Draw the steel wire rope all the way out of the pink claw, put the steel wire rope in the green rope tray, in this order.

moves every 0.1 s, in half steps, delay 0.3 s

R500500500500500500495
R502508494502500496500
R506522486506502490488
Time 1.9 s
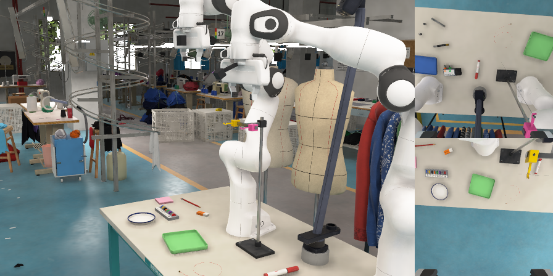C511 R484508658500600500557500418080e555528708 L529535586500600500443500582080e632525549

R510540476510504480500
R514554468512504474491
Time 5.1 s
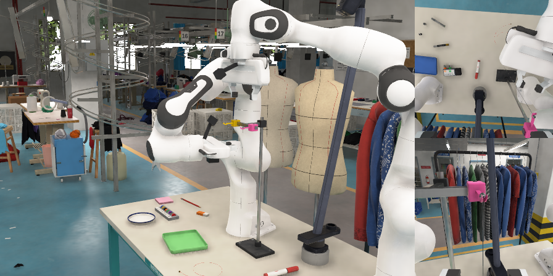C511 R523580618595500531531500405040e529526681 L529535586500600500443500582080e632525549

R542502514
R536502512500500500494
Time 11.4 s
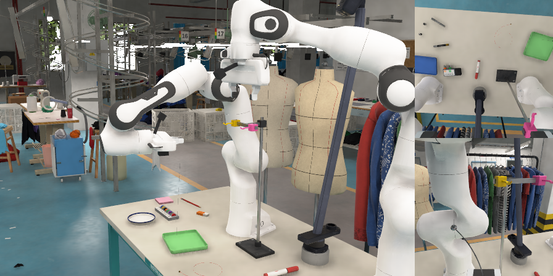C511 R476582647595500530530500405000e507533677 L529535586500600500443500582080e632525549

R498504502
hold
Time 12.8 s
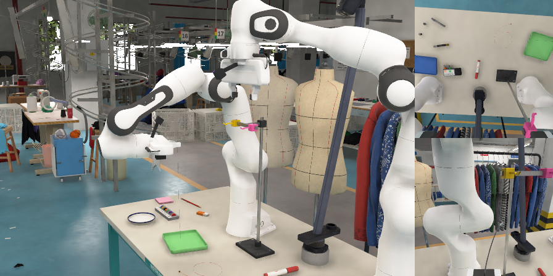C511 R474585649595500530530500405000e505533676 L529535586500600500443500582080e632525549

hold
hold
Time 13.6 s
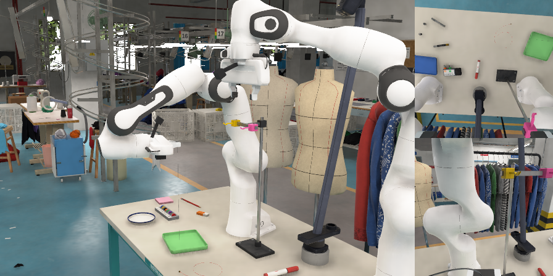C511 R474585649595500530530500405000e505533676 L529535586500600500443500582080e632525549

hold
hold
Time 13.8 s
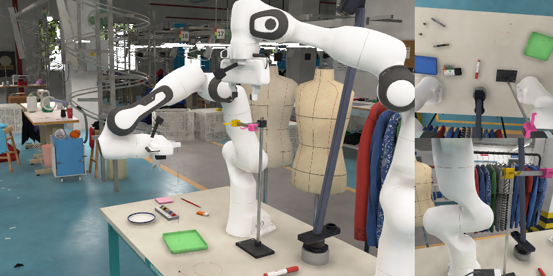C511 R474585649595500530530500405000e505533676 L529535586500600500443500582080e632525549

hold
hold
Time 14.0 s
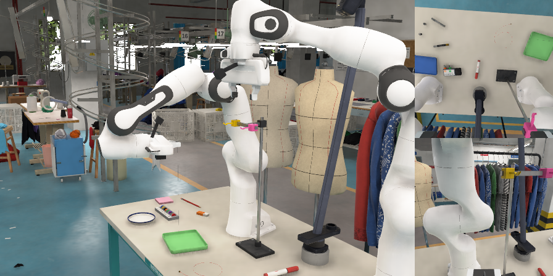C511 R474585649595500530530500405000e505533676 L529535586500600500443500582080e632525549

hold
hold
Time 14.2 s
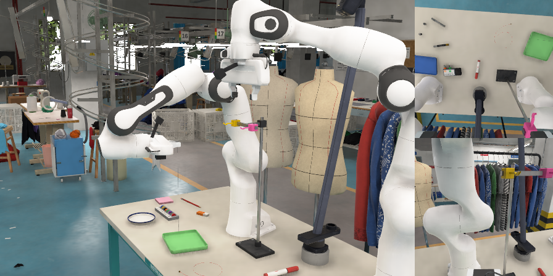C511 R474585649595500530530500405000e505533676 L529535586500600500443500582080e632525549

hold
hold
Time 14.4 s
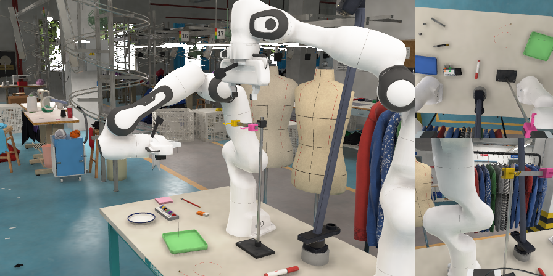C511 R474585649595500530530500405000e505533676 L529535586500600500443500582080e632525549

hold
hold
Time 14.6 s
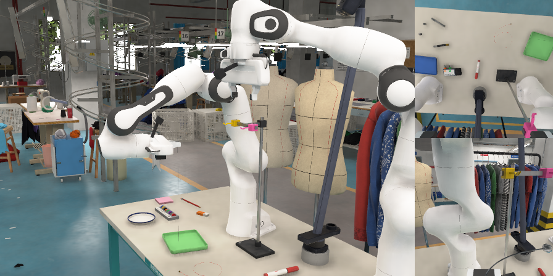C511 R474585649595500530530500405000e505533676 L529535586500600500443500582080e632525549

hold
hold
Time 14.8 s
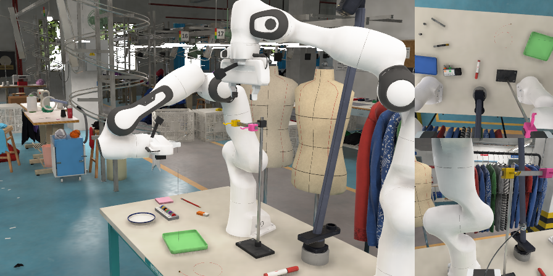C511 R474585649595500530530500405000e505533676 L529535586500600500443500582080e632525549

hold
hold
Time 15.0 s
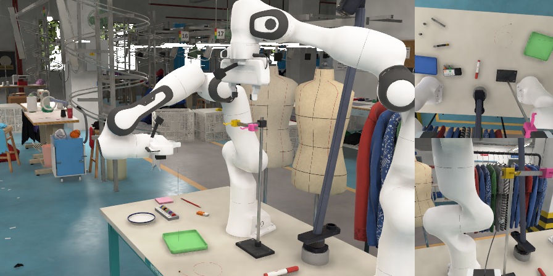C511 R474585649595500530530500405000e505533676 L529535586500600500443500582080e632525549

hold
hold
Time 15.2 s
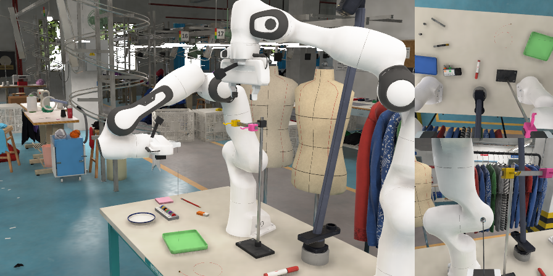C511 R474585649595500530530500405000e505533676 L529535586500600500443500582080e632525549

hold
hold
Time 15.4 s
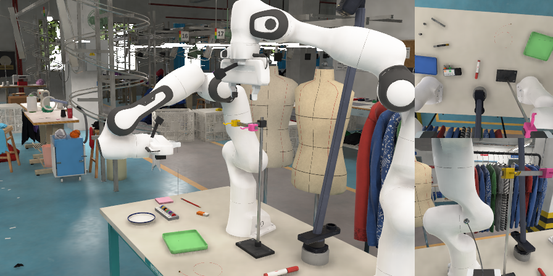C511 R474585649595500530530500405000e505533676 L529535586500600500443500582080e632525549

hold
hold
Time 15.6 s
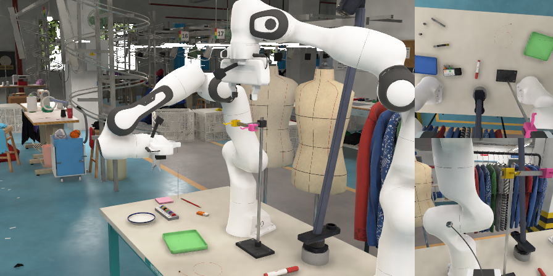C511 R474585649595500530530500405000e505533676 L529535586500600500443500582080e632525549

hold
hold
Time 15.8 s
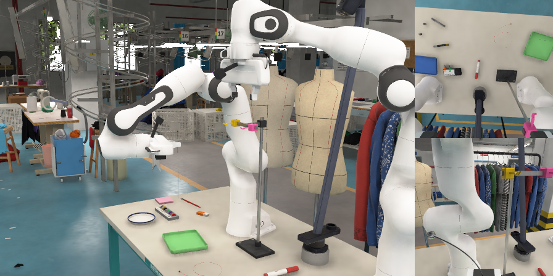C511 R474585649595500530530500405000e505533676 L529535586500600500443500582080e632525549

hold
hold
